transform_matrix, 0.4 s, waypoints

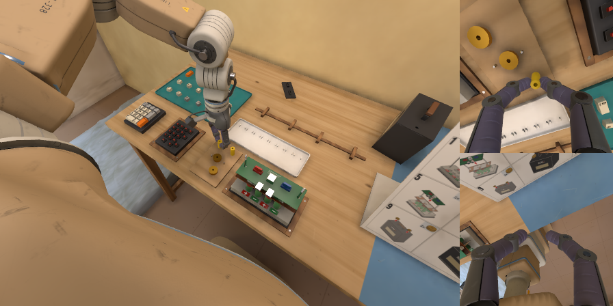R 302 -268 222, 0 0 -100, -50 -86 0, 25, tips 0 -21 146, 0 21 147. L 372 282 39, 0 0 -100, 42 91 0, 8, tips 0 11 146, 0 -13 147. Base. Head 35 56. Camera 83 41 523, 46 32 -83, 57 -82 0
right matrix: 0.864 -0.503 0.005 0.302 -0.503 -0.864 0.000 -0.268 0.004 -0.002 -1.000 0.222; gripper: 0.025; thumb: 0.000 -0.021 0.146; index: 0.000 0.021 0.147
left matrix: -0.909 0.417 0.000 0.372 0.417 0.909 0.003 0.282 0.002 0.002 -1.000 0.039; gripper: 0.008; thumb: 0.000 0.011 0.146; index: 0.000 -0.013 0.147
base: 0.000 0.000 0.000
head: 0.608 0.970

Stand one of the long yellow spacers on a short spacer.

right matrix: 0.864 -0.504 0.001 0.302 -0.504 -0.864 0.001 -0.268 0.000 -0.001 -1.000 0.222
left matrix: -0.905 0.425 0.001 0.371 0.425 0.905 0.003 0.279 0.000 0.003 -1.000 0.061; gripper: 0.000; thumb: 0.000 0.000 0.140; index: 0.000 0.006 0.138
base: 0.000 0.000 0.001
